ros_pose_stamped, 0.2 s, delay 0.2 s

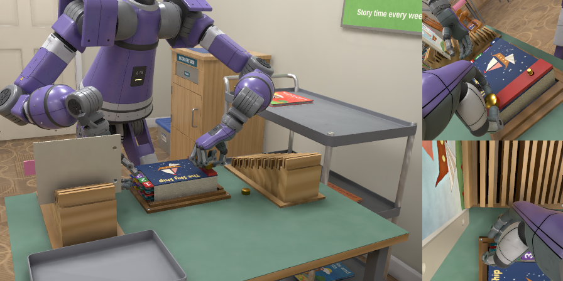R 392 -256 93, 66 57 -50, -38 -32 -87, 27, tips 15 26 124, 21 68 125, 4 68 125, -12 69 122. L 429 -19 74, 0 2 -100, 41 91 2, 11, tips 18 -28 107, 18 -64 108, 7 -44 66, -10 -40 59. Base. Camera 1275 -801 538, -70 65 -31, 67 74 4
right_pose: {position: {x: 0.3916, y: -0.2558, z: 0.0929}, orientation: {x: -0.786, y: 0.361, z: -0.209, w: 0.456}}
right_gripper: {position: 0.0272}
right_thumb: {thumb_x: 0.0153, thumb_y: 0.0257, thumb_z: 0.1245}
right_index: {index_x: 0.0209, index_y: 0.0680, index_z: 0.1253}
right_middle: {middle_x: 0.0041, middle_y: 0.0680, middle_z: 0.1253}
right_ring: {ring_x: -0.0124, ring_y: 0.0690, ring_z: 0.1217}
left_pose: {position: {x: 0.4293, y: -0.0189, z: 0.0745}, orientation: {x: -0.208, y: -0.978, z: -0.009, w: 0.000}}
left_gripper: {position: 0.0106}
left_thumb: {thumb_x: 0.0177, thumb_y: -0.0283, thumb_z: 0.1065}
left_index: {index_x: 0.0185, index_y: -0.0643, index_z: 0.1078}
left_middle: {middle_x: 0.0066, middle_y: -0.0436, middle_z: 0.0663}
left_ring: {ring_x: -0.0099, ring_y: -0.0402, ring_z: 0.0587}
base: {forward: 0.0000, left: 0.0000, turn_left: 0.000}

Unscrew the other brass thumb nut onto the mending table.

right_pose: {position: {x: 0.3918, y: -0.2557, z: 0.0923}, orientation: {x: -0.787, y: 0.361, z: -0.208, w: 0.456}}
right_gripper: {position: 0.0278}
right_thumb: {thumb_x: 0.0152, thumb_y: 0.0256, thumb_z: 0.1245}
right_index: {index_x: 0.0209, index_y: 0.0687, index_z: 0.1249}
right_middle: {middle_x: 0.0041, middle_y: 0.0682, middle_z: 0.1254}
right_ring: {ring_x: -0.0124, ring_y: 0.0689, ring_z: 0.1217}
left_pose: {position: {x: 0.4284, y: -0.0182, z: 0.0712}, orientation: {x: 0.240, y: -0.971, z: -0.007, w: 0.001}}
left_gripper: {position: 0.0000}
left_thumb: {thumb_x: 0.0180, thumb_y: -0.0347, thumb_z: 0.1041}
left_index: {index_x: 0.0196, index_y: -0.0554, index_z: 0.1045}
left_middle: {middle_x: 0.0066, middle_y: -0.0436, middle_z: 0.0637}
left_ring: {ring_x: -0.0099, ring_y: -0.0417, ring_z: 0.0566}
base: {forward: 0.0001, left: 0.0001, turn_left: 0.000}
